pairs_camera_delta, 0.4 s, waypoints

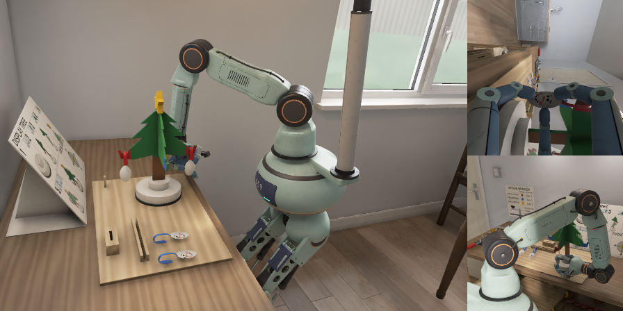R -141 43 1151, 35 41 -84, -33 -79 -52, 34, tips 0 -25 133, 21 12 132, -23 12 132. Base. Camera 1372, 9 -92 -39

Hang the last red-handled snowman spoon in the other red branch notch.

position x=-1 y=-1 z=+1 grip=+2 thumb thumb_x=+0 thumb_y=-2 thumb_z=+0 index index_x=+2 index_y=+2 index_z=+0 middle middle_x=-2 middle_y=+1 middle_z=+0 | base forward=+0 left=+0 turn_left=+0.0
